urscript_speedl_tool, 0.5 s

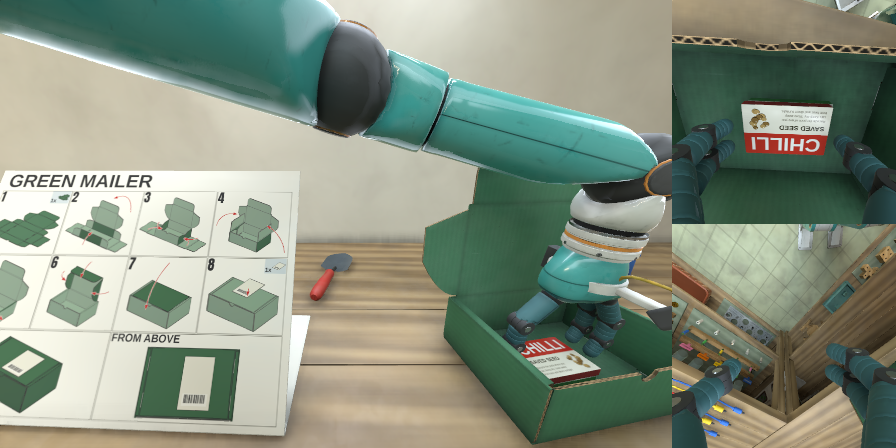R 354 111 -132, 12 99 12, -68 0 73, 84, tips 0 -52 145, 12 49 147, -12 49 147. L 291 245 257, -1 99 11, -99 1 -16, 99, tips 0 59 145, 12 -58 147, -12 -58 147. Base. Head 46 16. Camera 281, 0 27 96, 100 0 0

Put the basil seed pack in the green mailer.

speedl(in_tool([0.000, 0.000, 0.000, 0.00, 0.00, 0.00]), a=5) # right
rq_move(86) # right
set_thumb([0.000, 0.000, 0.000]) # right
set_index([0.000, 0.000, 0.000]) # right
set_middle([0.000, 0.000, 0.000]) # right
speedl(in_tool([-0.020, 0.055, -0.218, 0.00, 0.00, 0.00]), a=5) # left
rq_move(47) # left
set_thumb([0.000, 0.000, 0.000]) # left
set_index([0.000, 0.000, 0.000]) # left
set_middle([0.000, 0.000, 0.000]) # left
set_base([0.000, 0.000, 0.000])
set_head([0.00, 0.00])
